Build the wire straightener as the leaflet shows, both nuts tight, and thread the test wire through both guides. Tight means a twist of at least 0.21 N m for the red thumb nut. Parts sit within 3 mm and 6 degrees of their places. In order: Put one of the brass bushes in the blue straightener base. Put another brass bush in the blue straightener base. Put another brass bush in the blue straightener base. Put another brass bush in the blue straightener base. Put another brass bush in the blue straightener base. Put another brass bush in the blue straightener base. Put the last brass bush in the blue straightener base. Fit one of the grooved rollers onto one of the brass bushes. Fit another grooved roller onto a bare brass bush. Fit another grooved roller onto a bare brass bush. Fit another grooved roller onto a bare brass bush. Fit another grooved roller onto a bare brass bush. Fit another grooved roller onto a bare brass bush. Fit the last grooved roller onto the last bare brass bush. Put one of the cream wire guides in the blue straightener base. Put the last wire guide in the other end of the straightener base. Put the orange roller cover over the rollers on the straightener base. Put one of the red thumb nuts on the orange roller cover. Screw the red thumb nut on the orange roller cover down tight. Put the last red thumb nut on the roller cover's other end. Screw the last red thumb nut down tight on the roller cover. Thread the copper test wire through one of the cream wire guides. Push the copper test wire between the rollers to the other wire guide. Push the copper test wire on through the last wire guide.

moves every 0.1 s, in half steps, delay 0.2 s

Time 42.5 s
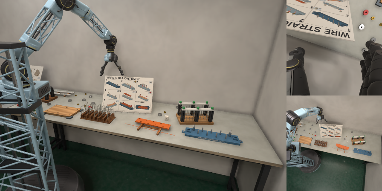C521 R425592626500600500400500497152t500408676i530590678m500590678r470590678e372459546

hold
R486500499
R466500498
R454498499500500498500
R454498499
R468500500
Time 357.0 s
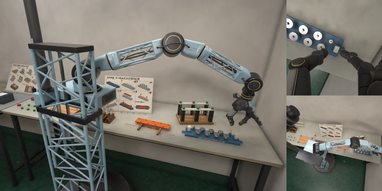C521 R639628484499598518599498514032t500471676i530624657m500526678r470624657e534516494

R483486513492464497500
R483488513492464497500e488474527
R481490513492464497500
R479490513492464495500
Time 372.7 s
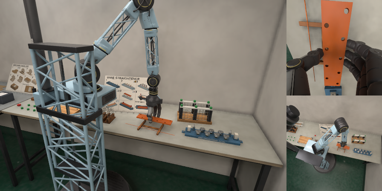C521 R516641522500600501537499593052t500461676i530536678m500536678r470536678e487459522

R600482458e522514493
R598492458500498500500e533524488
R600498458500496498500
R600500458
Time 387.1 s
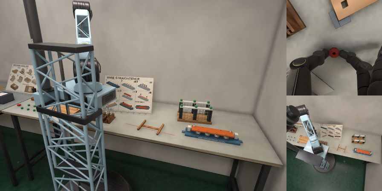C521 R383655590500600500429500571024t500475675i530622660m500522678r470622659e389471579

Rt500508498i500492506m500487496r500492506
Rt500509497m500486495r500492506
Ri500493505m500485495r500492506
Rt500510497i500492505m500484494r500492505
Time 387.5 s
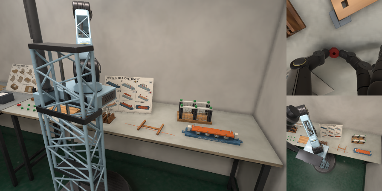C521 R383655590500600500429500571023t500475676i530615665m500521678r470615665e389471579

R500496500t500511497i500492505m500483494r500492505
R500478500t500512496i500492505m500482493r500494504
R500450498i500492505r500493504
R502420498500504500500
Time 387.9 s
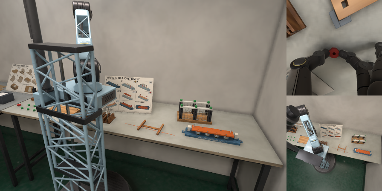C521 R383655590500600500429500571022t500476676i530607670m500521678r470606671e390470577

R504402500500512500500
R506396500500520500500i500498501r500497501
R510392497500526500500
R514392495498530500500r500496501
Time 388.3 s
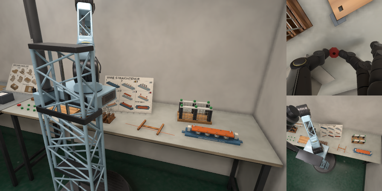C521 R383637590500600500434500575022t500476675i530600675m500521678r470600674e403454562

R512416495498524502500
R506460498498512502500i500498500r500498501
hold
Ri500498501r500499501
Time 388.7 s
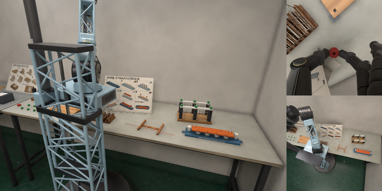C521 R385618589500600501447499585022t500476675i530599675m500521678r470596676e411445546

Ri500498501
R508476497500506500500
R520434497500520500500
R533404490500528500500
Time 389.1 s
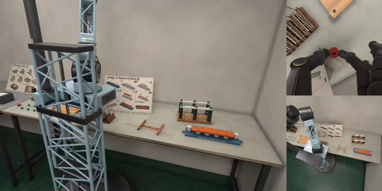C521 R386617589500600500449500586022t500476675i530596676m500521678r470595676e412443543

R543400487500532500500
R551408487498532500500
R561414484498532500500
R575422479498532500500
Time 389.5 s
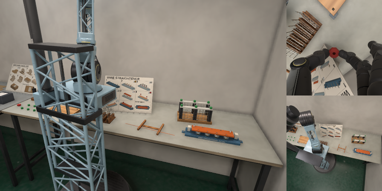C521 R393597587500600501468499595022t500476675i530595676m500521678r470594677e415435517

R585432477498534498500
R591446476498534498500
R597458476498534498500
R603470473498534498500
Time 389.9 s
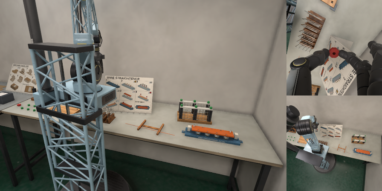C521 R409581583499600501492499600022t500476675i530595676m500521678r470594677e414432497

R606482471498534498500
R608490471498536498500
R608496469498536498500
R606500469498534498500
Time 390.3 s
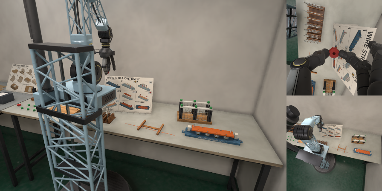C521 R429576578499600501515500599022t500476675i530595676m500521678r470594677e413432490

R606500469500534498500
R608500467500536498500
R608502463498536496500
R606502461498536496500
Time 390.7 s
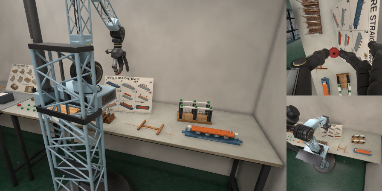C521 R454575571499600501543500590022t500476675i530595676m500521678r470594677e415432491

R604500461500536498500
R603502457500536498500
R603502455498536498500
R603502453498536498500
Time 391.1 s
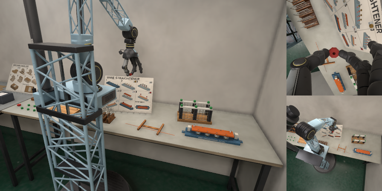C521 R476575562499600501566500575022t500476675i530595676m500521678r470594677e420432495

R603500453498536496500
R601502449498534496500
R599502448498534498500
R599502446500536498500
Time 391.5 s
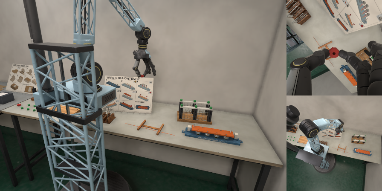C521 R498575553499600500583501555022t500476675i530595676m500521678r470594677e427433501

R597500446500536498500
R595500444498534498500
R594502442498534498500
R594502440500534498500
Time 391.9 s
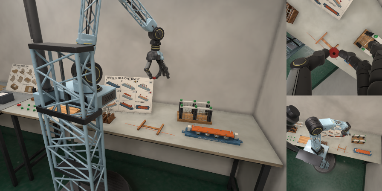C521 R519575541499600501595501531022t500476675i530595676m500521678r470594677e437435507

R592502438500534498500
R590508440498534498500
R590516442498534498500
R589524442500532498500
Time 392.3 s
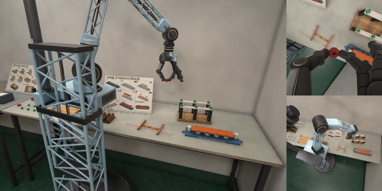C521 R540575528499600501600501506022t500476675i530595676m500521678r470594677e450439512

R585532443500532498500
R581544445500532498500
R575556451500532498500
R569570454500532498500
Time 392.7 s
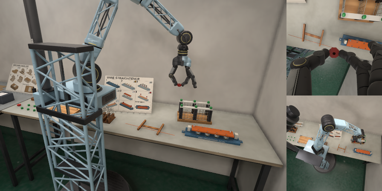C521 R559581516499600500598501481022t500476675i530595676m500521678r470594677e468446517

R560580460500530498500
R550588467500530498500
R538596474498530496500
R531602480500530496500
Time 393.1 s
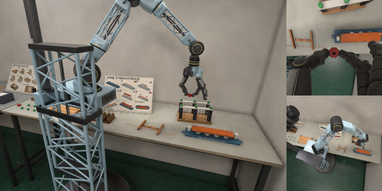C521 R573597507499600500591502458022t500476675i530595676m500521678r470594677e486458520

R521606487500530498500
R515606491500524498500
R508602495500516498500
R502588498
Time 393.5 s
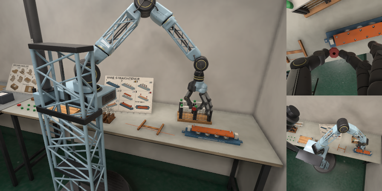C521 R580619502499600500579501439022t500476675i530595676m500521678r470594677e501472523

R500568500500502498500
R500540500e518522505
R498516502e506508504
hold
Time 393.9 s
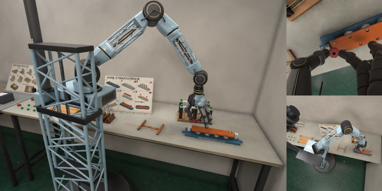C521 R581637501499600500576501435022t500476675i530595676m500521678r470594677e509480524

R498500500500500498500
hold
hold
R504502506
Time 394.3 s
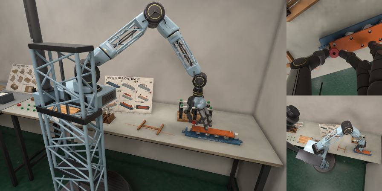C521 R581638502500600500576500435022t500476675i530595676m500521678r470594677e509480524

R509504509
R511506511
R511508509
R506508506
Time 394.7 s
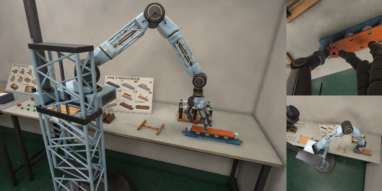C521 R582638503500600500576500435022t500476675i530595676m500521678r470594677e510482525

R502510502
R500512500
R500512500
R500512500
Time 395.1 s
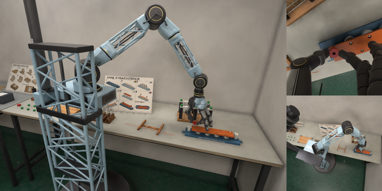C521 R583640504500600500576500435022t500476675i530595676m500521678r470594677e511484525

R498508500
R500504500
Rm500483495
hold
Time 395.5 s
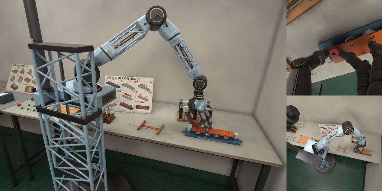C521 R583642504500600500576500435022t500476676i530595676m500521677r470594677e512484525

hold
R502504500502532500500
R502504500502564500500
R502502502500584500500
R500504502500596500500
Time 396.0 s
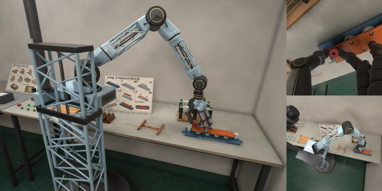C521 R583642504500600500564500423022t500475676i530595676m500520678r470594677e512485526

R502504502500598500500
R502502502502596500500
R502504502502592500500
R502504502500584500500
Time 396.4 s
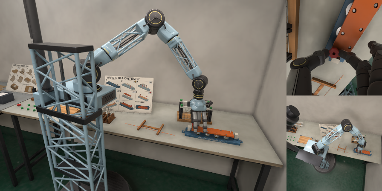C521 R583642504500600500491500400022t500475676i530595676m500521678r470594677e511490538

R502502502500560500500
R502504502500528500500
hold
hold
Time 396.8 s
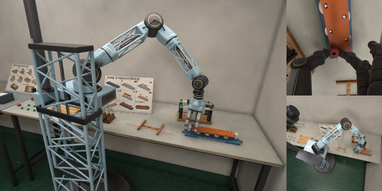C521 R583642504500600500449500414022t500476675i530595676m500521678r470594677e510494545

R502502500t500509497m500487496
R502500498t500503499m500495499
Rt500499500m500500501
Rm500501500
R500500500t500499500
R500498500500494500500m500501499
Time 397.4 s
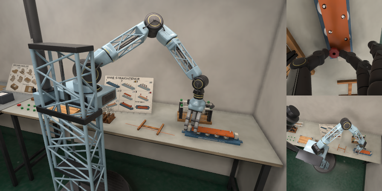C521 R583642504500600500449500414025t500474676i530595676m500523679r470594677e510494545

R500496500500462500500t500497500m500502500e499490488
R500494500500426500500t500496500m500504500
R500494498500410500500m500503500
R500496500500406500500t500499500i500510495m500503500r500510495
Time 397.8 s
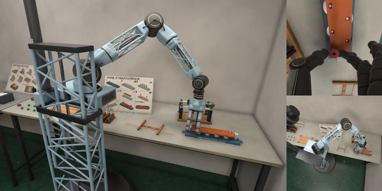C521 R583642504500600500475500403030t500472676i530595676m500525678r470594677e510491541

R500496500500404500500i500519490m500501500r500517491
R500496500500402500500i500519488r500517490
R500496500500402500500i500514490r500516489
R498496502500402500500r500514489
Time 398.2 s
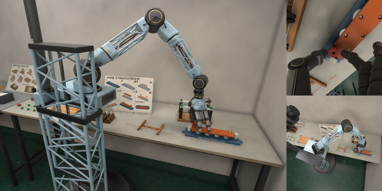C521 R583641504500600500547500412034t500470676i530613667m500527678r470609669e511486531

R500496500500402500500i500507495
R500498500500400502500r500506495
R500500500500400500500
R500502500500404500500i500507494
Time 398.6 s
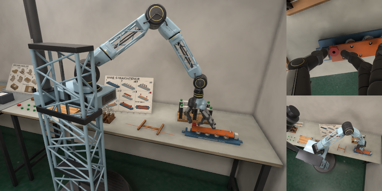C521 R583640504500600500595500469034t500470676i530618663m500527678r470623658e512482519

R498502500500420500500
R500502500500456500500
hold
hold
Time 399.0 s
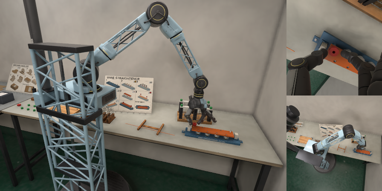C521 R583641504500600500597500525034t500470676i530624657m500527678r470624657e512480511

hold
Rt500502500m500497500
R498502500t500505500m500494500
hold
Rt500505500m500494500
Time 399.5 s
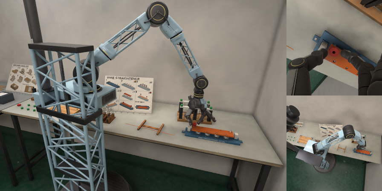C521 R583641504500600500597500525031t500471676i530625657m500526678r470624657e513480511

R500500500t500505500m500499499
R500500500500502500500t500503499m500494498
R500500500500522500500t500507497i500497503m500486495r500495505
R500500500500550500500t500512495i500493506m500478491r500493506
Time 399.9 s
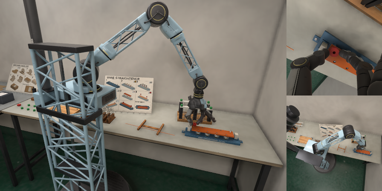C521 R583641504500600500597500525024t500475676i530625657m500523679r470624657e513480511

R500500500500576500500t500514495i500491508m500477491r500493506
R500500500502594500500i500492506r500492506
R500500500502602500500i500492506r500492506
R500500500500602500500t500514495i500494504r500492506
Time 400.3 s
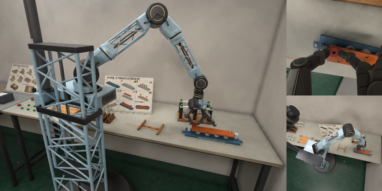C521 R583641504500600500596500471021t500476675i530615665m500520678r470616664e512482518

R500500500498602500500i500498501r500492505
R500500500500600500500r500493504e494522563
R502500500500596500500
R502500500500594500500i500504497r500494503
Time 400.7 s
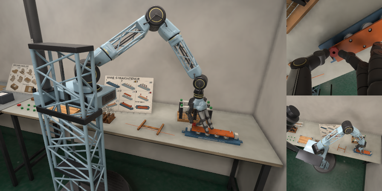C521 R583641504500600500548501412021t500476675i530604673m500520678r470606671e511486531

R502500500498594500500r500494503
R502500500498594498500
R502500500500594498500r500495502
R502498500500592500500
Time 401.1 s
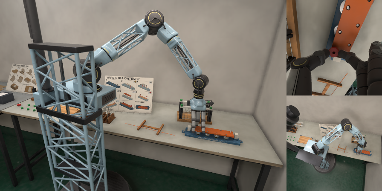C521 R583641504500600500477500403021t500476675i530602674m500520678r470600674e510491542

R502500498500590500500r500496502
R502500500498588500500e493540553
R502500498500588500500
R502500498500586500500
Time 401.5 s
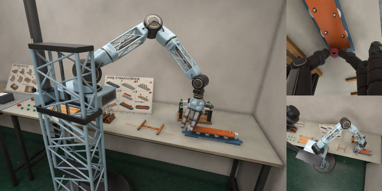C521 R583641504500600500420500440021t500477675i530602674m500521678r470595676e509498551

R502500498500586500500
R502500498498586500500e495540542
R502502498498578500500e493544545
R502502498500566500500
